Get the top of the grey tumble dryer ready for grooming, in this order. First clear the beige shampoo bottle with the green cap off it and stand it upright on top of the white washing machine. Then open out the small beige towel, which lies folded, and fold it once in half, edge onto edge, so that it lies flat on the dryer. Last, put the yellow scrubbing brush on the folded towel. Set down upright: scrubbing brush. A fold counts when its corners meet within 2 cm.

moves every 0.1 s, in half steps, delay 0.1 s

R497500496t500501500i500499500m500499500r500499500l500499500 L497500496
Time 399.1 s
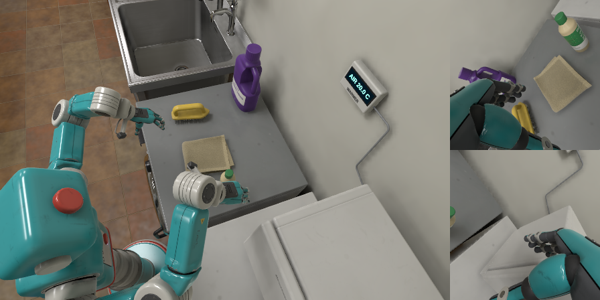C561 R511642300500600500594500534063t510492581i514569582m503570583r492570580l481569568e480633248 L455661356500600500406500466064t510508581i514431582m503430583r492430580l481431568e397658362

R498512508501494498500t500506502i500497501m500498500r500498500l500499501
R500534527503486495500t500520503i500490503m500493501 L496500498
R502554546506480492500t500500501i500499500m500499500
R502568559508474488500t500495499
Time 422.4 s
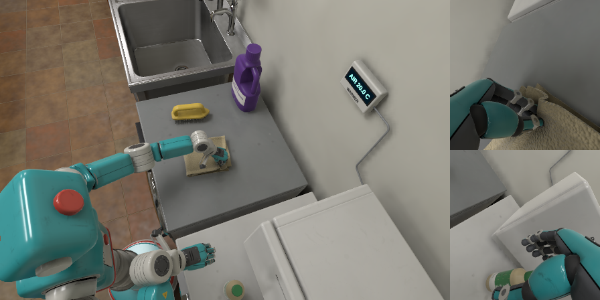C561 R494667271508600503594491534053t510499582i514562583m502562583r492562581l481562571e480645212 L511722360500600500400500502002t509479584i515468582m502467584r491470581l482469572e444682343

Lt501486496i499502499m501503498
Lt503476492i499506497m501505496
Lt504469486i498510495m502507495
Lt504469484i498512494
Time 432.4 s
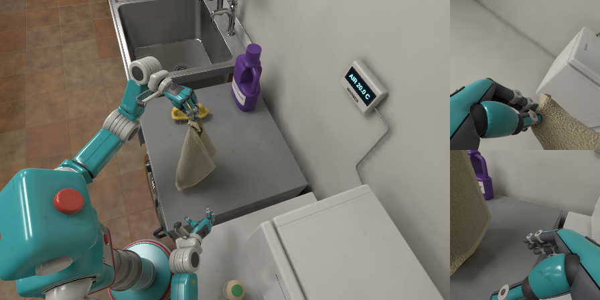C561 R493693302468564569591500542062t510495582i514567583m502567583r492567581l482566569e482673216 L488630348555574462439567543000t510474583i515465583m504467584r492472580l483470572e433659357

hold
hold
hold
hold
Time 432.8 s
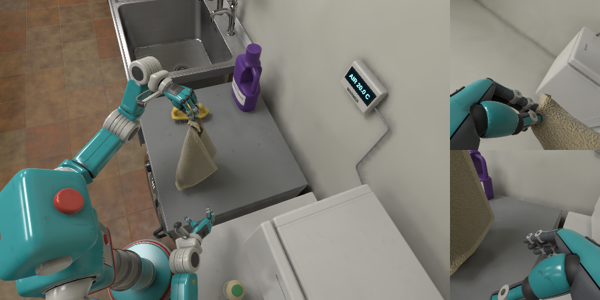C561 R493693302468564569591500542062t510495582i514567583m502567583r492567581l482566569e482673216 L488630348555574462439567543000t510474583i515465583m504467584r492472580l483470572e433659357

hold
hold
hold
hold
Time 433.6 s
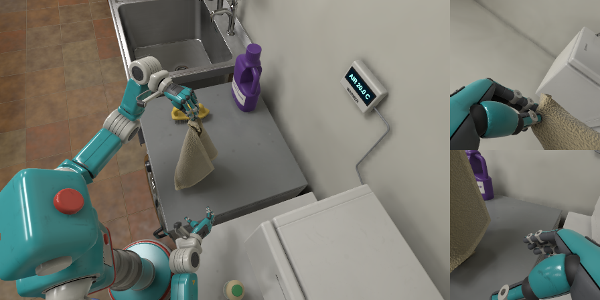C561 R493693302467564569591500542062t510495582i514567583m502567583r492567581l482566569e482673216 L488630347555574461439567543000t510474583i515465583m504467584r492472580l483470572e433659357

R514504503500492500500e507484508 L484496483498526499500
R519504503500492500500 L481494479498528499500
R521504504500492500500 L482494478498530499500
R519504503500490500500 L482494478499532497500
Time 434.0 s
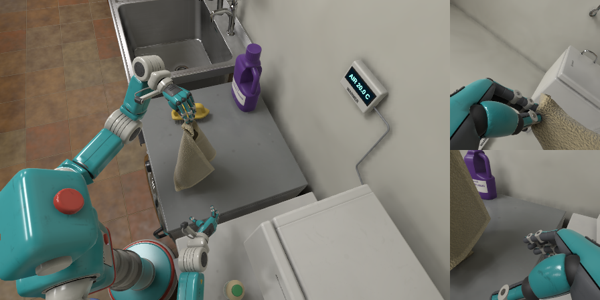C561 R497694303463564567588500548062t510495582i514567583m502567583r492567581l482566569e484669218 L484629344545574450450568554000t510474583i515465583m504467584r492472580l483470572e436658355

R519504503500490500500 L479496479499532497500
R519504503501492498500 L479496479498532499500
R519504503500492500500 L479494479498532499500
R518504504500492500500 L482494478500530500500
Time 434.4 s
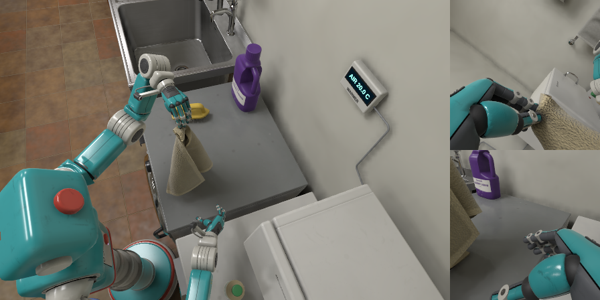C561 R502696304458564564584501554062t510495582i514567583m502567583r492567581l482566569e485667221 L480628339533572439465569563000t511474583i515465583m504467584r492472580l483470572e439656353

R516502504501492498500e506494519 L483496480500526500500
R511502501501494498500e505498516 L487498482498522499500
R506502501500496500500 L488498487498516499500
R502500501502496501500 L489498490500510500500
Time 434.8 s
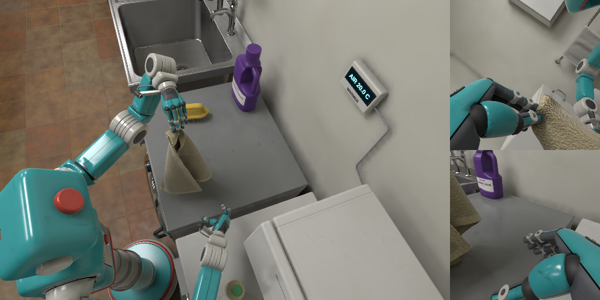C561 R505696305456564562582500558062t510495582i514567583m502567583r492567581l482566569e486666223 L478628336523572434476569568000t511474583i515465583m504467584r492472580l483470572e441654351

L493498492500506500500e501494498
R496498498 Le497496501
hold
L496500498
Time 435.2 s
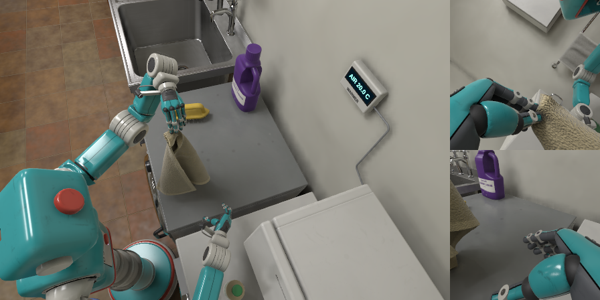C561 R506696305455564562581500559062t510495582i514567583m502567583r492567581l482566569e486667223 L477627336521572434478569568000t511474583i515465583m504467584r492472580l483470572e441654352

R496500498
hold
hold
hold
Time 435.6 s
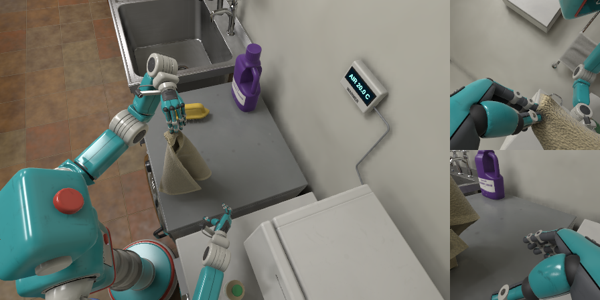C561 R506696305455564562581500559062t510495582i514567583m502567583r492567581l482566569e486667223 L477627336521572434478569568000t511474583i515465583m504467584r492472580l483470572e441654352

hold
hold
hold
hold
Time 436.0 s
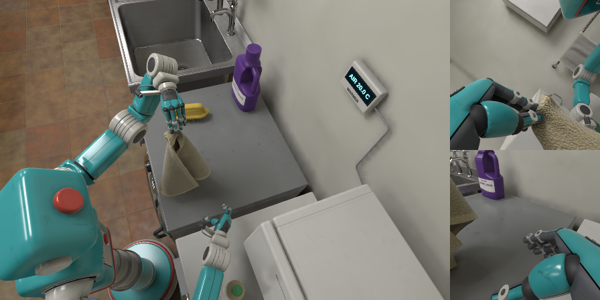C561 R506696305455564562581500559062t510495582i514567583m502567583r492567581l482566569e486667223 L477627336521572434478569568000t511474583i515465583m504467584r492472580l483470572e441654352

hold
hold
hold
hold
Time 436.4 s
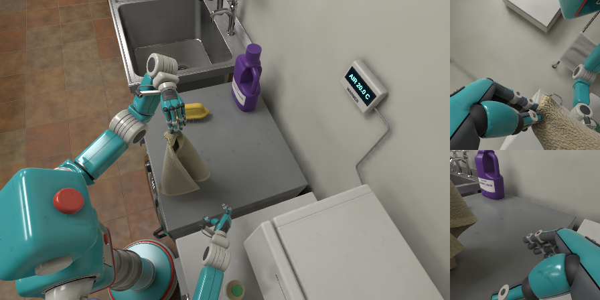C561 R506696305455564562581500559062t510495582i514567583m502567583r492567581l482566569e486667223 L477627336521572434478569568000t511474583i515465583m504467584r492472580l483470572e441654352

hold
hold
hold
hold
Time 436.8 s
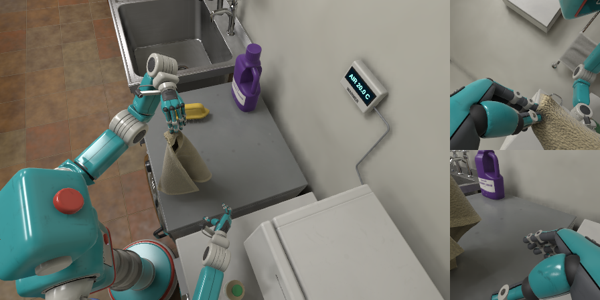C561 R506696305455564562581500559062t510495582i514567583m502567583r492567581l482566569e486667223 L477627336521572434478569568000t511474583i515465583m504467584r492472580l483470572e441654352

hold
hold
hold
hold
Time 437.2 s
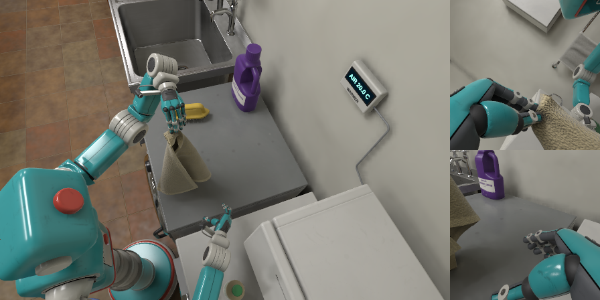C561 R506696305455564562581500559062t510495582i514567583m502567583r492567581l482566569e486667223 L477627336521572434478569568000t511474583i515465583m504467584r492472580l483470572e441654352

hold
hold
hold
hold
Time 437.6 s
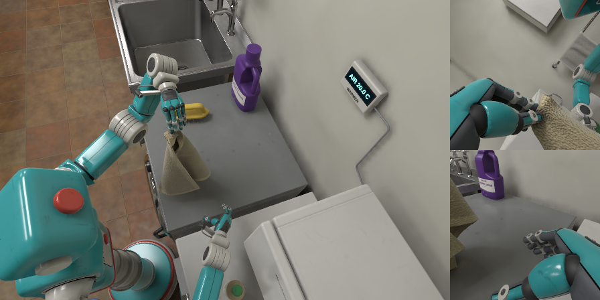C561 R506696305455564562581500559062t510495582i514567583m502567583r492567581l482566569e486667223 L477627336521572434478569568000t511474583i515465583m504467584r492472580l483470572e441654352

hold
hold
hold
hold
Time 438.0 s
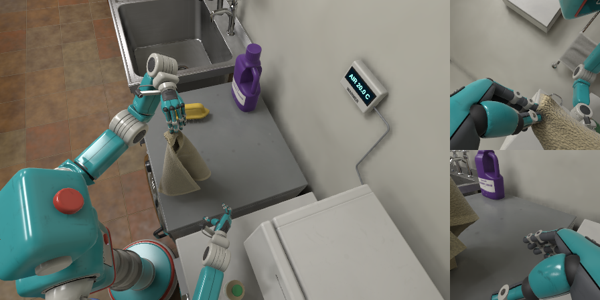C561 R506696305455564562581500559062t510495582i514567583m502567583r492567581l482566569e486667223 L477627336521572434478569568000t511474583i515465583m504467584r492472580l483470572e441654352

hold
hold
hold
hold
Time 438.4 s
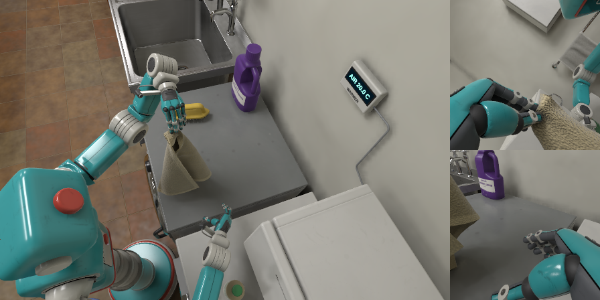C561 R506696305455564562581500559062t510495582i514567583m502567583r492567581l482566569e486667223 L477627336521572434478569568000t511474583i515465583m504467584r492472580l483470572e441654352

hold
hold
hold
hold
